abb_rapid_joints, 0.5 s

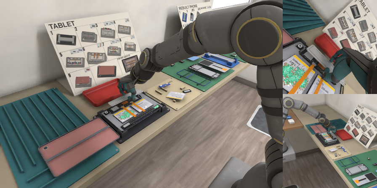R joints -19 24 -26 105 33 19 -29, 562 -7 895, 0 0 -100, 100 -1 0, 12, tips 14 22 90, 14 57 92, 5 37 59. Torso joints 491. Base. Camera 127 355 1303, 58 -58 -57, -69 -72 4
MoveAbsJ [-19.3,23.6,-25.6,105.3,33.5,18.6,-28.9], vmax, fine, tool0;
g_MoveTo 12.4;
Set_thumb [14.3,21.6,90.4];
Set_index [14.2,56.7,91.9];
Set_middle [5.5,36.7,58.9];
Set_torso [491.4];
Set_base [0.0,0.0,0.0];

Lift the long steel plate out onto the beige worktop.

MoveAbsJ [-4.0,37.8,-24.5,83.1,37.5,28.3,-30.9], vmax, fine, tool0;
g_MoveTo 0.0;
Set_thumb [14.4,24.2,89.1];
Set_index [14.8,52.1,90.3];
Set_middle [5.5,36.7,57.3];
Set_base [0.0,-0.1,0.0];
